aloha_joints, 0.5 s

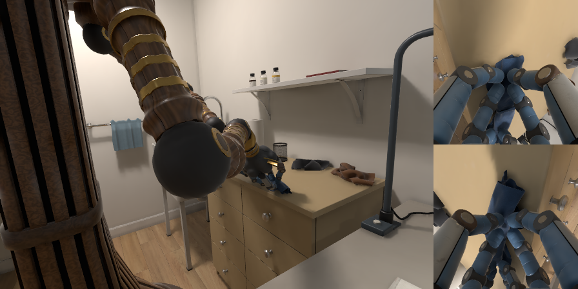R joints 90 38 -130 120 3 -64 -83, 578 -174 182, 61 10 -79, -60 71 -38, 14, tips 0 -17 179, 17 0 179, 0 17 179, -17 0 179. L joints 24 65 -125 108 13 -73 -25, 603 -38 182, 61 -11 -79, 61 70 38, 14, tips 0 17 179, 17 0 179, 0 -16 179, -17 0 179. Torso joints 463. Base. Camera 0 -781 494, 48 86 -18, 86 -50 -7
[0.417, 1.137, -2.177, 1.887, 0.221, -1.275, -0.429, 0.07, 0.000, 0.017, 0.179, 0.017, 0.000, 0.179, 0.000, -0.016, 0.179, -0.017, 0.000, 0.179, 1.566, 0.670, -2.260, 2.099, 0.049, -1.118, -1.450, 0.07, 0.000, -0.017, 0.179, 0.017, 0.000, 0.179, 0.000, 0.017, 0.179, -0.017, 0.000, 0.179, 0.463, 0.000, 0.000, 0.000]

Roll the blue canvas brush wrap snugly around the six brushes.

[0.414, 1.107, -2.207, 1.865, 0.142, -1.281, -0.396, 0.07, 0.000, 0.016, 0.179, 0.018, 0.000, 0.179, 0.000, -0.016, 0.179, -0.017, 0.000, 0.179, 1.547, 0.704, -2.301, 2.070, -0.015, -1.050, -1.360, 0.07, 0.000, -0.017, 0.179, 0.017, 0.000, 0.179, 0.000, 0.017, 0.179, -0.017, 0.000, 0.179, 0.463, 0.000, 0.000, 0.000]
